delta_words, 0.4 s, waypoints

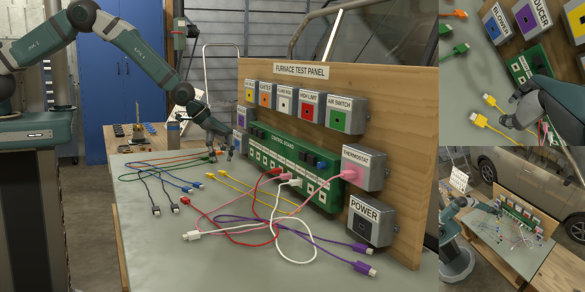R 9 330 1163, 11 95 -28, 91 2 40, 18, tips 15 23 125, 15 70 126, 7 43 74. Base. Camera 395, 0 24 97, 100 0 0

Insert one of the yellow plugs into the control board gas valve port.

R right 8 down 2 away 4 tipaway 0 close 1t500500500i500500500m500500500 B500500501
